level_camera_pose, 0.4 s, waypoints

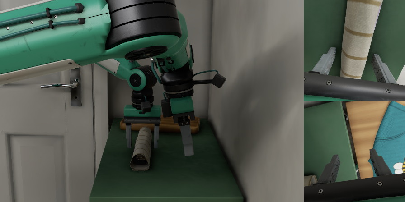R 86 328 907, 17 99 0, -1 0 -100, 60. L -25 439 1223, 0 100 0, -100 0 5, 72. Base. Camera 1332, 0 24 97, 100 -1 0
R521582477517599500499500400060 L494610556500600500400500505072 B500500500

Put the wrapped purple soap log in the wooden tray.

L494613556501600500400501505072
